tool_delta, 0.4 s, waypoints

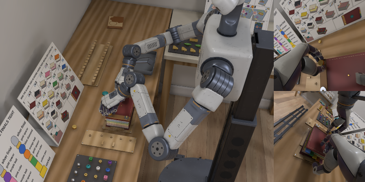R 16 1255 1384, -4 98 -17, -25 -18 -95, 41, tips 15 8 117, 15 86 118, 6 43 74, -10 40 66, -21 39 60. L -55 1235 1246, 0 100 -1, 98 0 19, 17, tips 15 -29 125, 24 -61 126, 6 -62 126, -10 -40 66, -21 -38 59. Base. Camera 1325, 4 66 75, 100 -6 0

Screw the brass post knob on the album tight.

R500500500500500500499t500500500i500500500m500500500r500500500l500500500 L499500500500500563483t501486495i498509497m500506497r500500497l501499498 B500500500
